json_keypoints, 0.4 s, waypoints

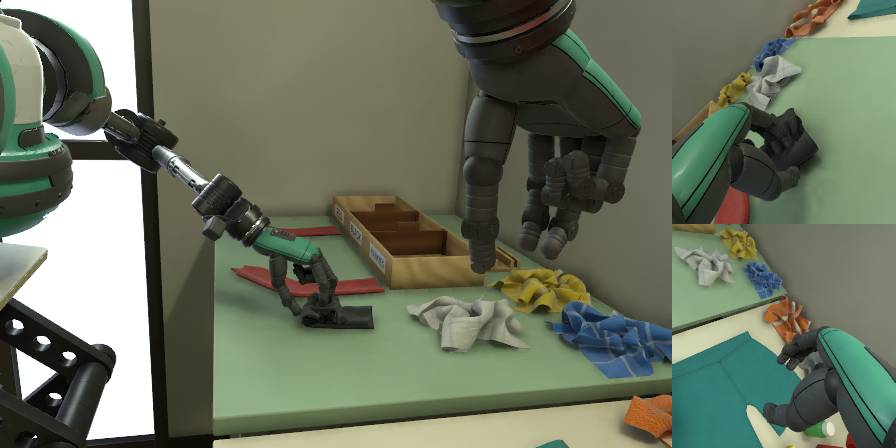R 503 -380 278, -1 1 -100, 89 45 0, 49, tips 15 15 125, 23 79 126, 6 79 126, -10 40 66, -22 39 59. L 452 100 24, 23 -8 -97, -93 27 -25, 23, tips 15 -29 124, 23 -67 125, 6 -67 124, -10 -40 66, -21 -39 59. Base. Camera 312 -685 377, 22 94 -26, 98 -21 4
{"right": {"points": [503.7, -380.8, 398.1, 472.1, -395.5, 278.2, 534.1, -364.5, 278.1], "thumb": [15.1, 14.8, 124.7], "index": [23.3, 78.9, 125.5], "middle": [6.2, 79.3, 125.5], "ring": [-10.1, 40.4, 65.8], "little": [-21.7, 38.9, 59.4]}, "left": {"points": [424.4, 110.4, 140.4, 432.1, 106.2, 18.8, 472.2, 94.6, 29.3], "thumb": [15.4, -29.2, 123.6], "index": [23.4, -67.2, 125.1], "middle": [6.1, -67.2, 124.3], "ring": [-9.8, -40.0, 66.0], "little": [-21.1, -39.2, 59.4]}, "base": [0.0, 0.0, 0.000]}

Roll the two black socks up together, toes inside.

{"right": {"points": [503.8, -380.5, 398.1, 472.3, -395.4, 278.1, 534.4, -364.4, 278.0], "thumb": [15.3, 14.5, 124.7], "middle": [6.2, 78.9, 125.5], "ring": [-10.2, 40.5, 65.5], "little": [-21.3, 38.3, 58.7]}, "left": {"points": [428.5, 109.8, 139.2, 447.0, 102.3, 20.5, 465.6, 96.7, 25.4], "thumb": [18.8, -61.3, 110.7], "index": [21.4, -48.9, 119.6], "middle": [5.2, -50.5, 118.7], "ring": [-9.8, -40.0, 62.1], "little": [-20.7, -39.2, 56.4]}, "base": [-0.1, 0.0, -0.001]}
